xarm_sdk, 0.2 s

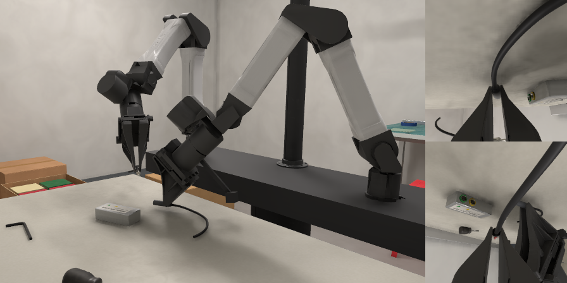R 369 -154 888, 32 67 -67, -89 45 3, 9. L 347 -59 822, 34 -62 -71, 87 49 0, 11. Camera 844 609 1100, -68 -72 -16, -73 69 1
right.set_servo_cartesian([369.3, -153.9, 887.7, 177.4, 47.6, -118.8])
right.set_gripper_position(106)
left.set_servo_cartesian([346.8, -58.6, 822.0, 180.0, 44.8, 119.0])
left.set_gripper_position(121)

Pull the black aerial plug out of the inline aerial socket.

right.set_servo_cartesian([368.7, -154.7, 891.7, 174.3, 49.3, -128.2])
right.set_gripper_position(0)
left.set_servo_cartesian([348.6, -59.7, 814.4, 179.7, 45.0, 119.1])
left.set_gripper_position(377)
